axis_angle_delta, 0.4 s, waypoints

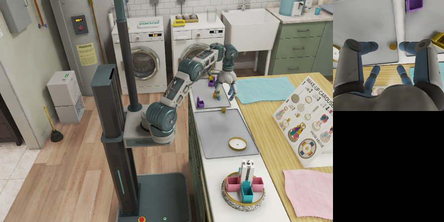R 474 136 137, -5 -6 -100, 79 61 -7, 74, tips 0 -46 158, 47 0 158, 0 46 158, -46 0 157. Base. Camera 147 -1126 961, -1 81 -59, 100 -3 -5

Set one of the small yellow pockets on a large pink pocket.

position: 0.9 10.9 -0.3; rotation: 0.14 0.04 0.99 26.5; gripper: 7.4; thumb: 0.0 0.0 0.0; index: 0.0 0.0 0.0; middle: 0.0 0.0 0.0; ring: 0.0 0.0 0.0
